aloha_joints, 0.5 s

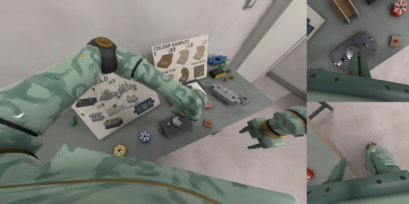R joints 91 78 -120 116 -126 72 -84, 339 -396 93, -1 0 -100, -96 -28 1, 63. L joints 91 -2 -111 99 89 -85 121, 385 -81 134, 29 -6 -96, -23 -97 0, 5. Torso joints 388. Base. Camera 119 13 612, 55 11 -83, 19 -98 0
[1.584, -0.042, -1.939, 1.726, 1.548, -1.475, 2.107, 0.04, 1.594, 1.358, -2.087, 2.021, -2.202, 1.265, -1.465, 0.57, 0.388, 0.000, 0.000, 0.000]

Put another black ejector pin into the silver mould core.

[1.516, -0.068, -1.966, 1.661, 1.477, -1.437, 2.081, 0.00, 1.593, 1.359, -2.087, 2.021, -2.201, 1.263, -1.466, 0.57, 0.388, 0.000, 0.000, 0.000]
